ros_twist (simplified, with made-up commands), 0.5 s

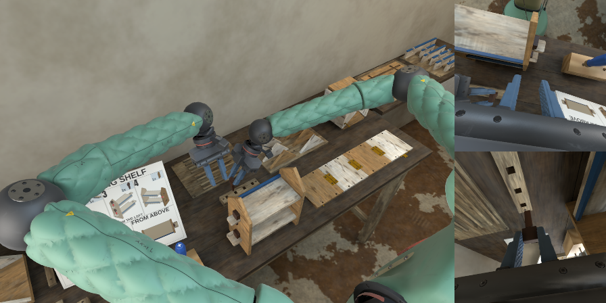R 724 11 126, 1 54 -84, -100 2 0, 24. L 660 110 261, -44 -1 -90, 2 100 -2, 32. Base. Camera 97 416 1045, 59 -36 -72, -54 -84 -3

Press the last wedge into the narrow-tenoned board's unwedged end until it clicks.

right_twist: {linear: {x: -0.076, y: -0.173, z: 0.123}, angular: {x: 0.07, y: 0.17, z: 0.00}}
right_gripper: {position: 0.000}
left_twist: {linear: {x: -0.001, y: -0.003, z: 0.001}, angular: {x: 0.00, y: 0.00, z: 0.00}}
left_gripper: {position: 0.032}
cmd_vel: {linear: {x: 0.000, y: 0.000}, angular: {z: 0.000}}
